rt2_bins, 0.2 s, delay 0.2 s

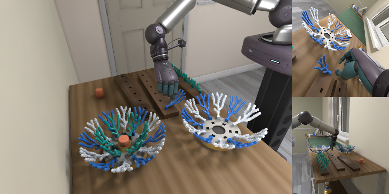R 545 -2 100, 4 1 -100, 1 100 1, 11, tips 15 28 124, 15 65 125, 7 44 75, -10 40 66, -22 39 59. Base. Camera 810 531 508, -25 -78 -57, -94 34 -6

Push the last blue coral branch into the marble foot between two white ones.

0 129 128 128 128 128 128 224 128 128 128 128 128 128 128 128 128 128 128 128 128 128 128 128 128 128
